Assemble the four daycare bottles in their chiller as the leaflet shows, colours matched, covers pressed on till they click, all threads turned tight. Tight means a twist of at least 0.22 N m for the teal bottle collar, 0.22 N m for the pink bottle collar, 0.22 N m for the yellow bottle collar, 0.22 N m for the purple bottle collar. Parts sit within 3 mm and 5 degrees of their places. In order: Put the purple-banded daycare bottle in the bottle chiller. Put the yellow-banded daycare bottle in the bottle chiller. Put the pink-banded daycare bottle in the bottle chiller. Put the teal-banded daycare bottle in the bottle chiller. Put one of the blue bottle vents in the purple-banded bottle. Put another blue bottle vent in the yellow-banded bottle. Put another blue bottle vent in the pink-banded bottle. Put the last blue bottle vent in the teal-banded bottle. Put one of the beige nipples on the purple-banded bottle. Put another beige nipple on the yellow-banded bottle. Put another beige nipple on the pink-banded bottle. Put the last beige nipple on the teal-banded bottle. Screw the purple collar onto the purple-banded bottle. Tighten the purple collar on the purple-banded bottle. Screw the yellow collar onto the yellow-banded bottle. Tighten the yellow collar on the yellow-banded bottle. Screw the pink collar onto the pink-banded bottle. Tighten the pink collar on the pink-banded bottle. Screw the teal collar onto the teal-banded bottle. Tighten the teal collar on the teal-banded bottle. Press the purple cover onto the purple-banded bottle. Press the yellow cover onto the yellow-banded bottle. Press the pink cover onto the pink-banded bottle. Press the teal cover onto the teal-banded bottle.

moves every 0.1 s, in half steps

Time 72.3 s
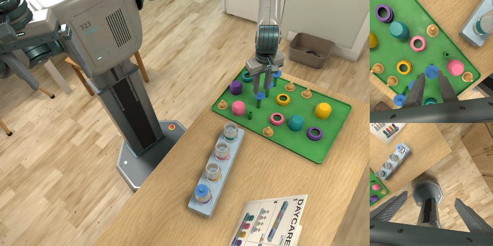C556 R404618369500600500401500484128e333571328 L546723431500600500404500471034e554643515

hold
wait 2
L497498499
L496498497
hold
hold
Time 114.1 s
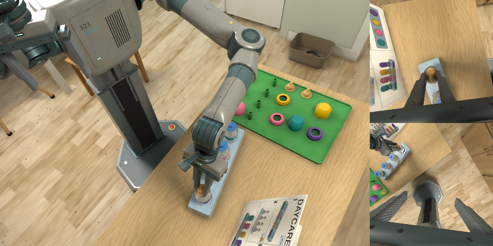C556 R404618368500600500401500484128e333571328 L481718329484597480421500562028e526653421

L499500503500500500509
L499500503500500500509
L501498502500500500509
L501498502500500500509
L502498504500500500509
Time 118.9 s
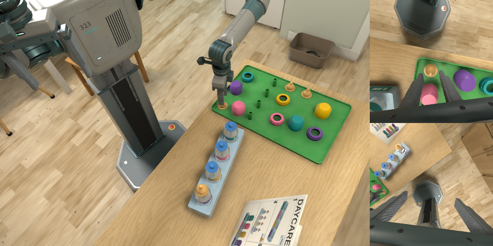C556 R404617369500600500401500484128e333571328 L507740437500600500531500595042e554651505

L496558500
L497546499
L498526501
hold
L498504501500500500500
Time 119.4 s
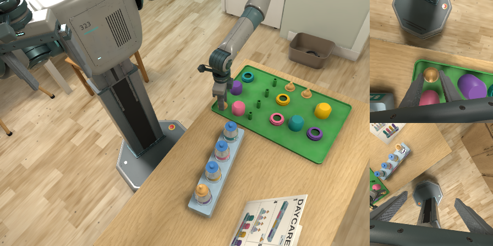C556 R404617369500600500401500484128e333571328 L507748437500600500531500595042e553655504

L498500501500500500497
L498500501500500500496
hold
L498498501500500500497
hold
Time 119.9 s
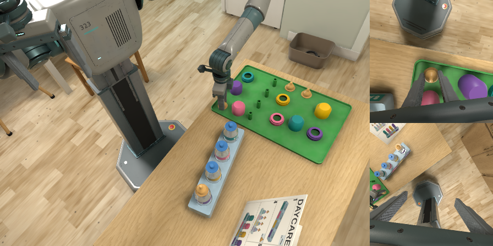C556 R404617369500600500401500484128e333571328 L507749437500600500531500595035e553655504

L498498501500500500497
hold
L498498501500500500497
hold
hold
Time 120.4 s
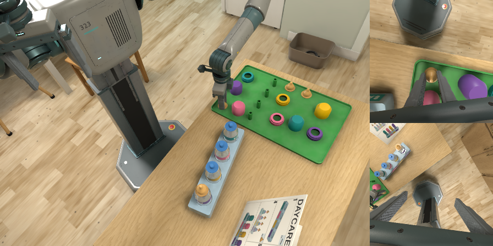C556 R404617369500600500401500484128e333571328 L507749437500600500531500595029e553655503

L498498501500500500497
hold
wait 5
L497500499
hold
hold
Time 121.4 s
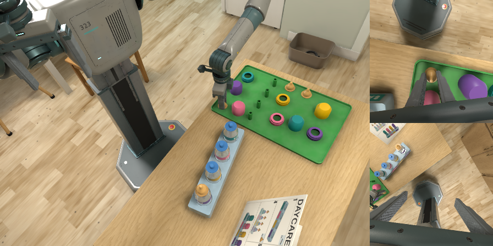C556 R404617369500600500401500484128e333571328 L507749437500600500531500595027e553655503

hold
L497474499
L494450492
L483426464
L469418433
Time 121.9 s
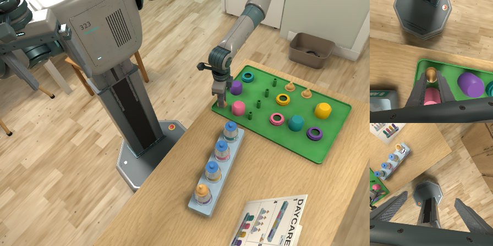C556 R404617369500600500401500484128e333571328 L506743436500600500531500595027e554653502

L458422402
L451432386
L448440376e491490349
L448444371e482486346
L450444370
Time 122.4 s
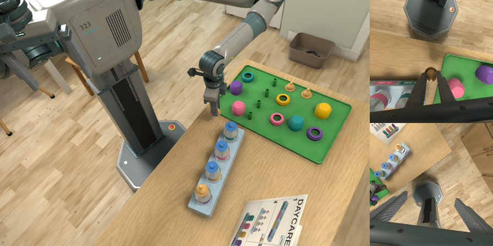C556 R404618368500600500401500484128e333571328 L498730414500600500531500595027e554651477

L454446370
L461446369
L469446367
L478446364
L487446364
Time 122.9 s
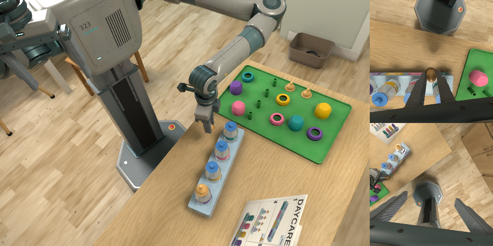C556 R404617369500600500401500484128e333571328 L491720388500600501531499595027e547647451

L494448363
L500450362
L503458360
L503468365
L504492387
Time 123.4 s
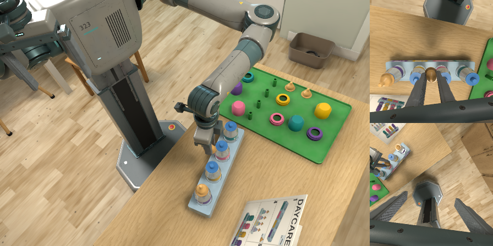C556 R404618369500600500401500484128e333571328 L491711360500600501531499595027e537642431

L504510417
L504518452
hold
hold
L501500502
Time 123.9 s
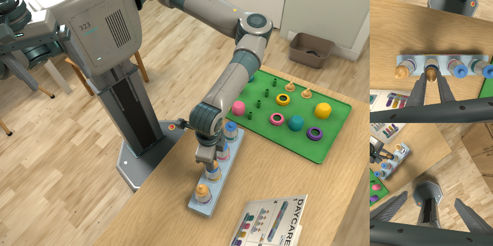C556 R404618368500600500401500484128e333571328 L491713349500600500531500595027e532642424

hold
hold
L499512503
L499524503
L500526504e496510497
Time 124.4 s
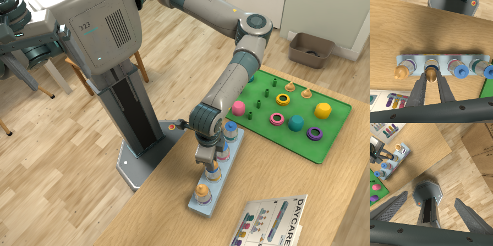C556 R404618368500600500401500484128e333571328 L491715349500600500531500595027e531643424

L499520503
L499514503
L499510503
L499512503
L501512502500500500496
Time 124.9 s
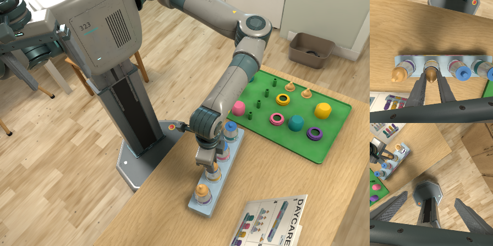C556 R404617369500600500401500484128e333571328 L491718349500600500531500595028e531644424

L501510502500500500509
hold
L500506504
hold
hold
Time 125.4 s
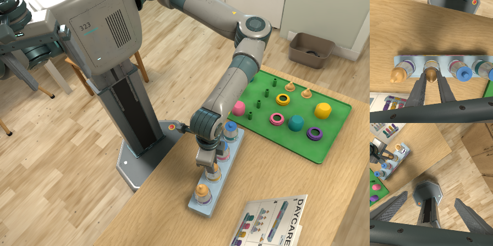C556 R404618368500600500401500484128e333571328 L491719349500600500531500595028e531645424

hold
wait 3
L501498502500500500509
L502498504500500500509
L503498505500500500509
L501498506500500500509
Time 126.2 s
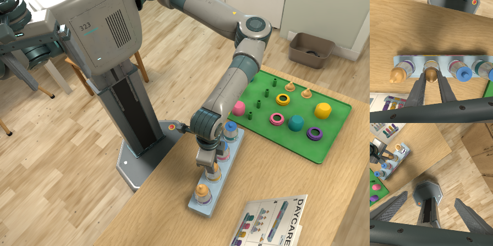C556 R404618368500600500401500484128e333571328 L491719349500600500531500595030e531645424

L500498504498500501509
L499498503500500500509
L501498502500500500509
L501498502500500500509
L502498504500500500509
L500498504500500500509
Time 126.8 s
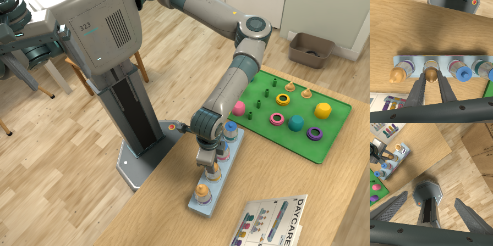C556 R404618368500600500401500484128e333571328 L491719349500600500531500595031e531645424

hold
L499498503500500500509
L499498503
hold
L499498503498500501509
L499498503498500501511
hold
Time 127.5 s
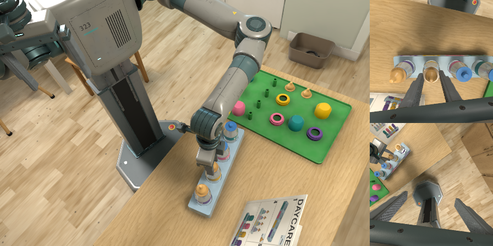C556 R404618368500600500401500484128e333571328 L491719349500600500531500595042e531645424

L502494504
L502472504500498500500
L502446504500494500500
L504408507500488500500
L510386515500480500500
